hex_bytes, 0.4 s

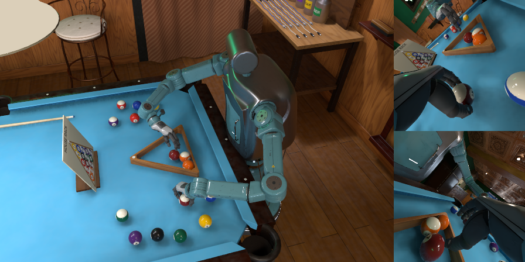R -106 1200 1169, 33 88 -33, 58 -47 -66, 63, tips 15 8 125, 21 86 125, 4 86 125. L -41 1262 895, 0 100 0, 71 0 -70, 51, tips 15 -13 124, 22 -80 125, 4 -79 125. Base. Camera 2063, 1 68 73, 100 -1 0

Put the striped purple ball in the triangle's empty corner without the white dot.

76E50C655840679B5855F8008008008008008008008008008BE7245C178480D7C09FB800800800800800800800800800800800800
